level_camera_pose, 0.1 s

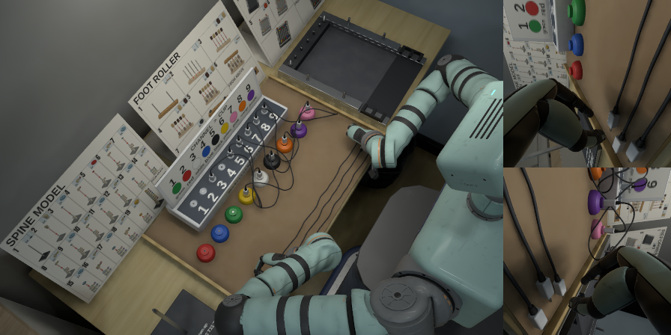R 261 1219 708, 37 75 55, -83 0 56, 12, tips 13 22 104, 13 57 105, 5 36 62. L -33 1220 272, -37 75 -55, 83 0 -56, 12, tips 12 -22 104, 13 -57 106, 5 -36 62. Base. Camera 1273, -5 90 44, 100 5 0
R565805427537575555417500556012t500500500i500500500m500500500 L492805318463575445583500444012t500500500i500500500m500500500 B500500500

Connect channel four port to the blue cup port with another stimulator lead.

R565809428538572558416500554012 L491809318462572442584500445012
